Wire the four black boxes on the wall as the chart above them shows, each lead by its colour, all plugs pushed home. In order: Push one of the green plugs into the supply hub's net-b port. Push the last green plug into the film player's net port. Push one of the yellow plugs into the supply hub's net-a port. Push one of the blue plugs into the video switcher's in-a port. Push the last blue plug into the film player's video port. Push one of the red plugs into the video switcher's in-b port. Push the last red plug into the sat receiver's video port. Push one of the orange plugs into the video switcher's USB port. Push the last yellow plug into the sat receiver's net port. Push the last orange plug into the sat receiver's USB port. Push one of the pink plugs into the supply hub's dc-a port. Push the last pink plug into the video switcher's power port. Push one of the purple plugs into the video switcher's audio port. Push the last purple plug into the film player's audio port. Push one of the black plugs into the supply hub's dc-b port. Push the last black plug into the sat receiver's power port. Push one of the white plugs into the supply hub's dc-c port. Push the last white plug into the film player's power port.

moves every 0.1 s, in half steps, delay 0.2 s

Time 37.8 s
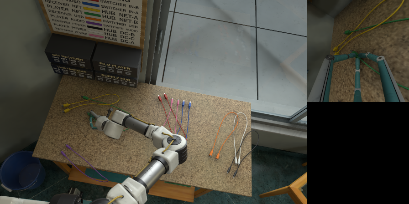C564 R440849395450570552548572450008t500485700i508503701m492503701e540749320

hold
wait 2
Ri498501499m502500499
Ri496501498m503500498
Ri494501497m505500497
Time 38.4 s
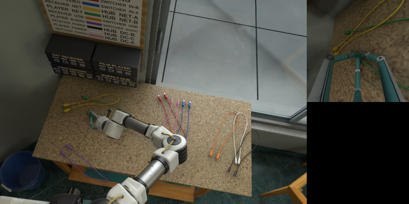C564 R440849395450569552548572450007t500485700i507503700m493503700e540749320

Ri492500497m507500497
Ri490500497m510499496
Ri488499497m512499496
hold
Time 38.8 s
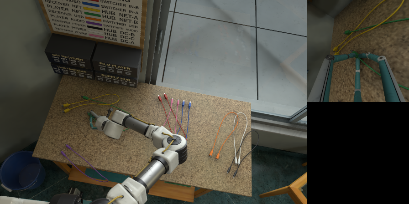C564 R440849395450570552548572450009t500485700i507504699m492504699e540749320

hold
hold
R497494497
R497488497
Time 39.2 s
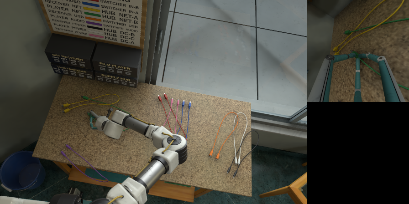C564 R440849395450569552548572450008t500485700i507504700m492504699e540749320

R500476494e507480501
R504464493e513474498
R507454490e518466495
R506450487e521464492
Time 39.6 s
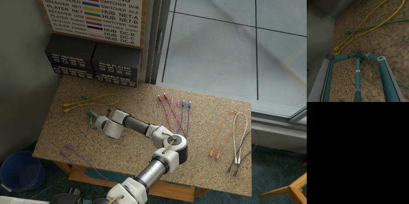C564 R440848395450569552548572450008t500485700i507504700m492504699e541748320

R505452488e521464492
R504464490e514474494
R500478494e507484498
Re503490500
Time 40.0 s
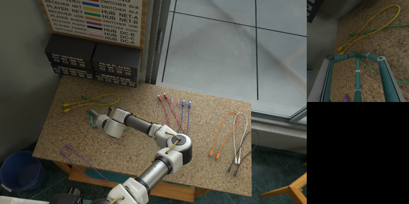C564 R442840394450569552548572450008t500485700i507504700m492504699e544742319

R497494497
hold
hold
R490482505
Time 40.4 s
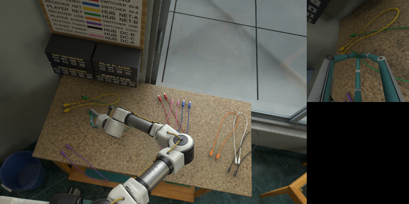C564 R442837393450570552548572450008t500485700i507504700m492504699e545741319

R482462514
R470432527
R462412536e483440533
R452396543e474432541
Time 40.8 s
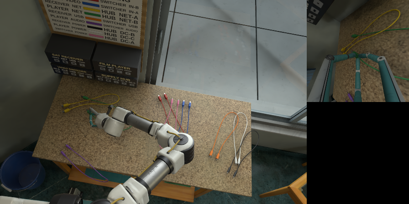C564 R441835394450569552548572450008t500485700i507504700m492504699e545739319

R450388546e472428540
R451384545e471428535
R454382545e473430530
R458380537e477432522
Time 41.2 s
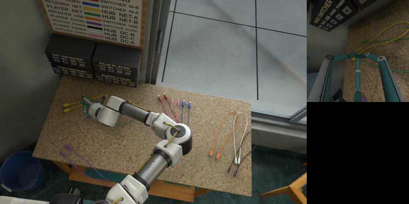C564 R434818401450569552548572450008t500485700i507504700m492504699e541729326

R463376531
R470372524
R477368517
R481366512500500500500e496438496
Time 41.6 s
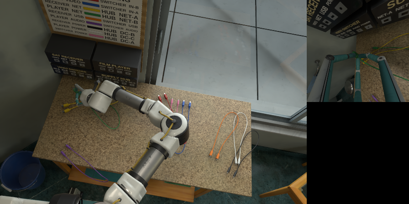C564 R427798409450570552548572450008t500485700i507504700m492504699e536717331

R483366509
R483368509
R483372509499500499500
R485376511
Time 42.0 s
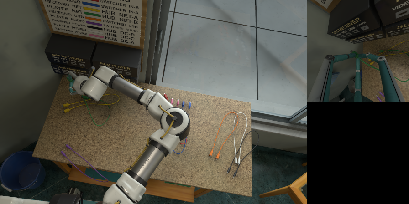C564 R424774412450570552548572450008t500485700i507504700m492504699e535705330

R486382509
R485386508e487458496
R485386508e484454496
R486386509
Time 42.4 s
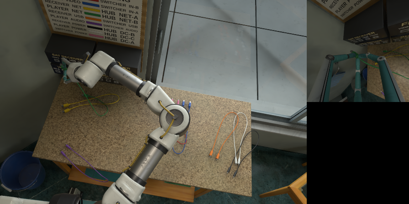C564 R422753414451570551549571449008t500485700i507504700m493504699e532697330

R486388509
R485388508
R485388508
R485388508
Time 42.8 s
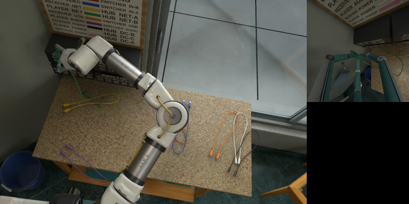C564 R420733416451570551549571449008t500485700i507505700m493504699e529689330

R485388508
R486388509
R486388509
R488388508
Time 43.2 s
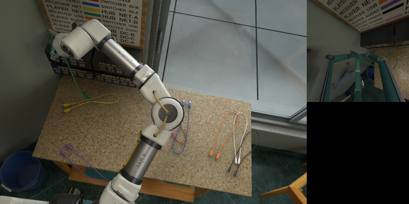C564 R417714417451570551549571449008t500485700i507505700m493504699e523682330

R487392505500502500500e459456498
R493404505499504504500e470464494
R501422501499508510500
R524448489496510516500
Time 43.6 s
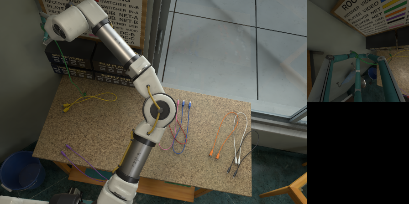C564 R416694419451571551549571449008t500485700i507505700m493504699e516674330

R547472475497512519500
R569490460497512519500
R584502449495512517500
R589508443495510514500
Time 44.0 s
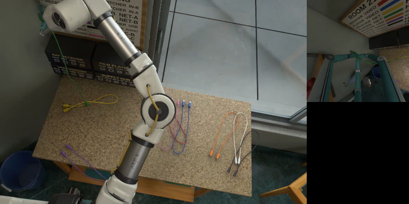C564 R419684419448568552540573445008t500485700i507505700m493505699e518672328

R592508440495510514500
R589508441495508514500
R591508439495508514500e587540431
R591510442495508514500e583542427
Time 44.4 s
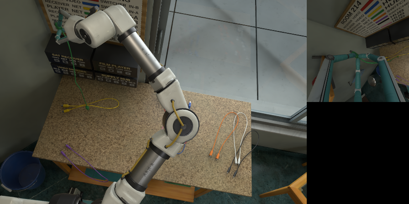C564 R435685410446564555529575441008t500485700i507505700m493505699e535677319

R592510440495508514500
R592510440494508513500
R592508440495508512500
R591506442496510513500
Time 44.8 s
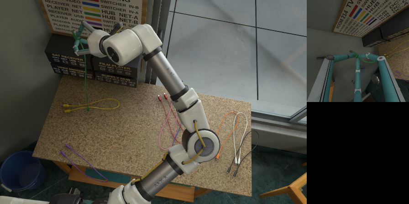C564 R452686400443560556518576438008t500485700i507505700m493505699e550684306

R591508439496510513500
R591508439495508514500
R592508440494508513500
R591508442494508513500
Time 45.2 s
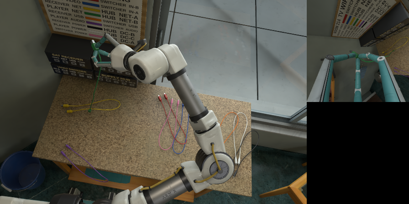C564 R469688391441556558508576435008t500485700i507505700m493505699e562693292

R591508442496508513500
R591510439496508513500
R592508440496508513500
R592508440496508513500
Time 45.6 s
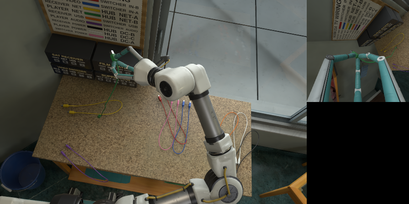C564 R485689381440553560498574433008t500485700i507505700m493505699e569702277

R589508441496508513500
R589508441495510514500
R591508439495510514500
R592508440495508512500
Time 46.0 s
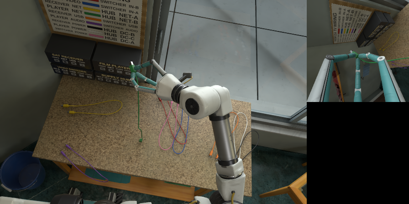C564 R503691371439549562489572432008t500485700i507505700m493505699e572710261

R592508440495508512500e498536425
R589508441496508513500e494534432
R589508441496508513500e490534440
R584508444496508513500e490532445
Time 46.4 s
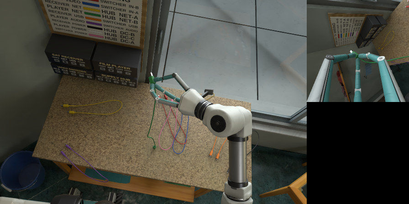C564 R520693361438546564479569431008t500485700i507505700m493505699e573716247

R573510453496508513500
R541514475496508513500
R504514498496508513500
R463518526495508514500
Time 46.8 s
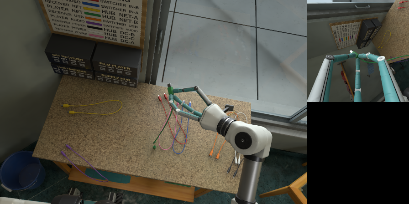C564 R535694352438542566470565430008t500485700i507505700m493505699e571722237

R434520546496508513500
R418522558496508513500
R412520564496510513500
R410522564496510516500
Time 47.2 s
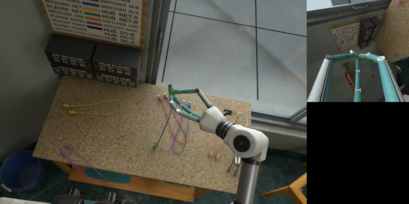C564 R533698355438538568461560431008t500485700i507505700m493505699e571723234

R410522564498508514500
R408522562498508514500
R415520558498508514500
R440514540
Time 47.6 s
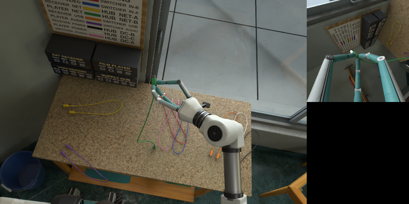C564 R517702366439535571452555431008t500485700i507505700m493505699e572721239

hold
R490498502
hold
hold
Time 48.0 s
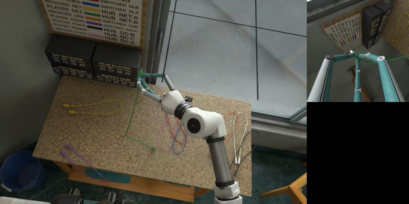C564 R506705375439532572447551432008t500485700i507505700m493505699e572719244

hold
R467504519499504504500
R437514543498506509500
R414522559496508513500
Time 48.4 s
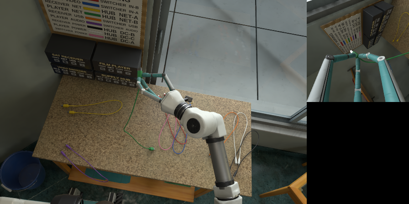C564 R506705375439532573447551433008t500485700i507505700m493505699e572719244

R408524565498508514500
R408520562498508514500
R408520560498506514500e496480572
R409522558498506514500e495476571
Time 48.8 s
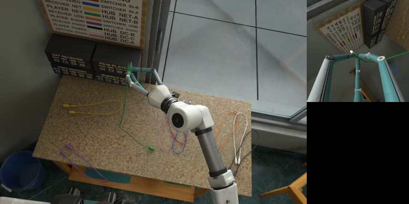C564 R494708384440529574441546434008t500485700i507505700m493505699e573716254

R413530556498508514500
R426546549498508514500
R440566540498508514500
R457592529498508514500
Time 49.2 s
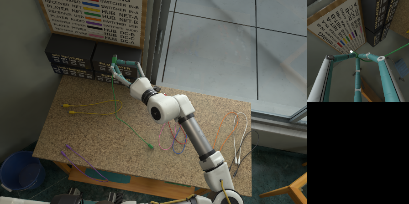C564 R479712395440525576434539436008t500485700i507505700m493505699e572712268

R470608518498506514500
R479600508499504513500
R486582503499504510500
R487564502498504509500
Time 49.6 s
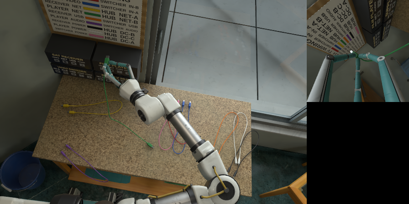C564 R471727402442521579428532438008t500485700i507505700m493505699e570712277

R483560501497504506500
R482560502497504506500
R483560504499504507500
R485562502499506507500
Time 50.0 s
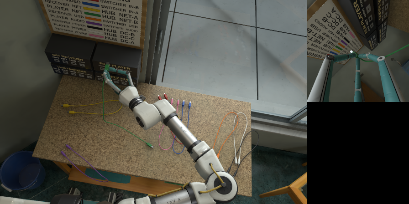C564 R470740403442518579426527439008t500485700i507505700m493505699e570715279

R485558502499506507500e496580502
R480566501499508507500e496598496
R483582501498508509500e491624489
R486598501499508510500e486634482
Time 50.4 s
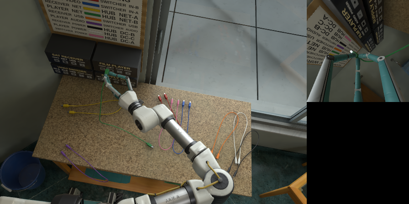C564 R469750404441516579424523439008t500485700i507505700m493505699e569721282

R486602495501508511500e482630475
R481604485499506513500e477628466
R476604476499506513500e473622459
R474610469498506514500e464626448
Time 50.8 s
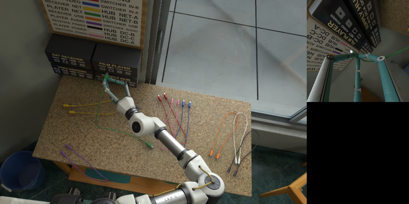C564 R467765404443514581421518441008t500485700i507505700m493505699e567740281

R471618463498506514500e456622441
R473624462498506514500e453608441
R474622466498506514500e458584454
R481614477498504514500e466560475
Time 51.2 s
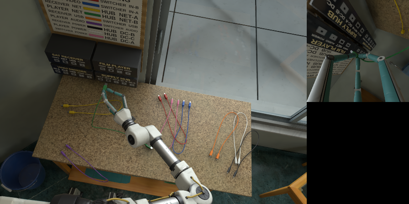C564 R464785400444510582418511444008t500485700i507505700m493505699e560763273

R486592495499502510500e473538497
R495562523497502506500
R502534548
R509514568
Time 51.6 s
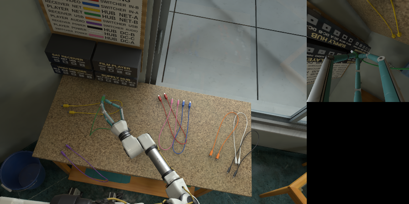C564 R461805396446506584416503446008t500485700i507505700m493504699e553777267

R510504572
R510498560
R508496545
R504496522
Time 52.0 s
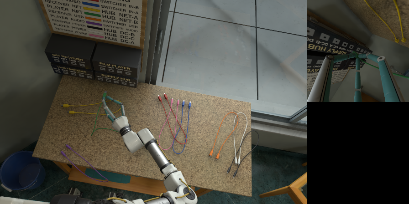C564 R462809406446506584416501446008t500485700i507505700m493504699e551776277

R500496508
hold
hold
hold
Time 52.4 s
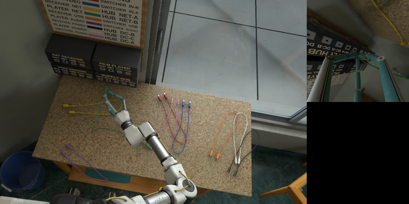C564 R463809412446506584416501446008t500485700i507505700m493504699e550774283

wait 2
R499496501
R499496507501498499500
R501496514501498496500
R502494518500498494500
R504496520498498493500
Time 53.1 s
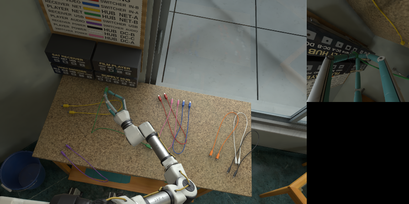C564 R463809413446507584416501446008t500485700i507505700m493504699e551774283

R504494522497496492500
R504494522498496490500
R502492521
R499494516500498494500e506474527
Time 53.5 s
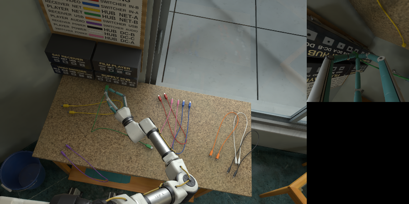C564 R464809417445509583417504445008t500485700i507505700m493504699e551770288

R496494513e503478524
R495496509500500497500e501484520
R493496507e499490513
R493496505e499494510
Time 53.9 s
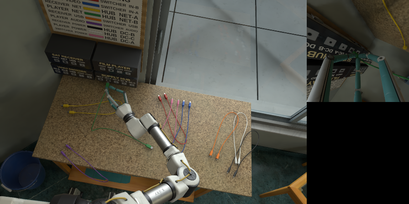C564 R464808420444511582418507443008t500485700i507505700m493504699e552765293

R495496506e499496507
R496496504
R497496506
R499496504
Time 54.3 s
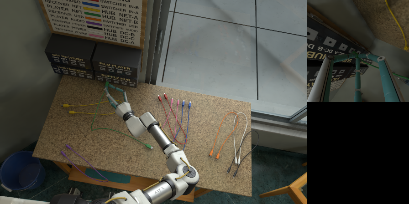C564 R464808422444512582418508444008t500485700i507505700m493505699e551765295

R499496504i498497499m502498500
Ri497494498m504496500
Ri496492498m506494500
R499498501i493490497m509492499
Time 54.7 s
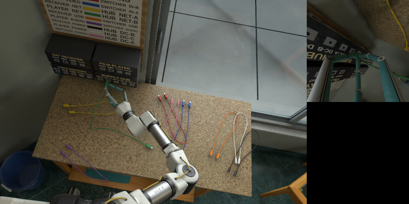C564 R464808422444512582418508443009t500485700i507506700m492505699e551764295

Ri491490496m510492498
Ri488492495m510493496
hold
hold
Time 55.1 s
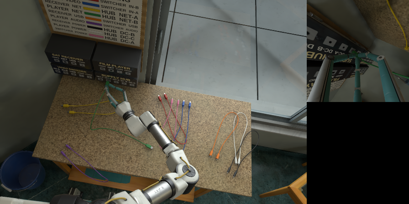C564 R464808422444511582418508443007t500485700i509500700m494501701e551764295

hold
R499498499i496505499m501504498
R497498494i493508499m501506497
R495498487i490511499m502508497
R492496479i489508498m504505497
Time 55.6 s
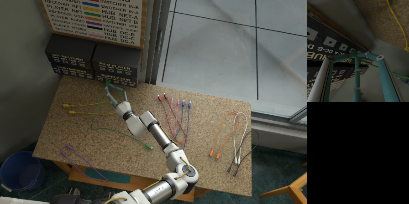C564 R464808422444512582418508443007t500485700i508500700m494501700e551764295

R493496478i494501499m503500499
R493498480i500496500m502496501
Ri502494500m502495501
Ri502495500m502496501
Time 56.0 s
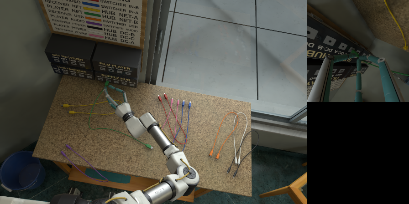C564 R463808420445512582418508444011t500485700i502510699m493509698e552765293

Ri501497500
hold
Ri506503500m495503500
R497496497i507504500m493504500
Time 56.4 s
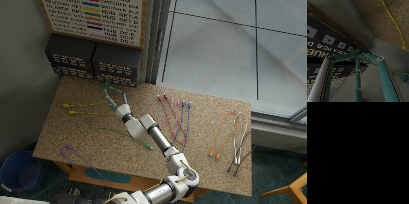C564 R463808419445512582418508444006t500485700i506503700m494503700e552766292

hold
hold
hold
hold
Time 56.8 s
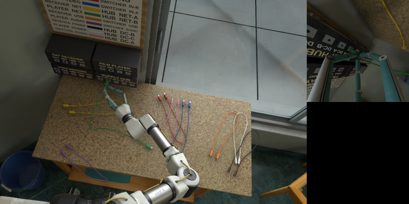C564 R463808419444512582418508444016t500485700i513507700m487507700e552766292

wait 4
R496498496
R495498493
R495498487
R495496485
R495492479499500499500
R492484473498498496500
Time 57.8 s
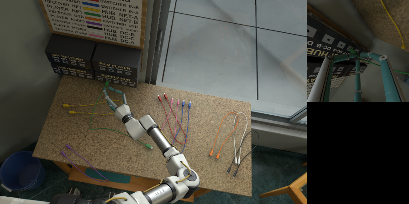C564 R463808418444512582418508444017t500485700i513507700m487507700e552766291

R487466458492494488500
R483446444488488481500
R477426430483484474500
R475416420480482468500
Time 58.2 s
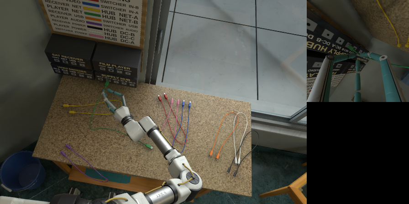C564 R462805413444516581419510442017t500485700i513507700m487507700e554765288

R473412416481482464500e545358504
R475412415481480461500e535372497
R470414414484478461500e522392496
R468414417485478460500
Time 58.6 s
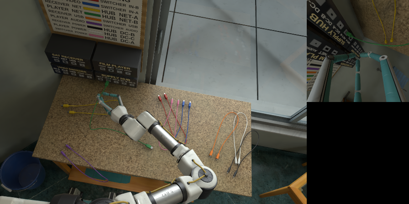C564 R458792399441535573428518433017t500485700i513507700m487507700e563744288

R465416420490478458500
R465420422491480457500
R468420425494480456500
R470422426494482456500
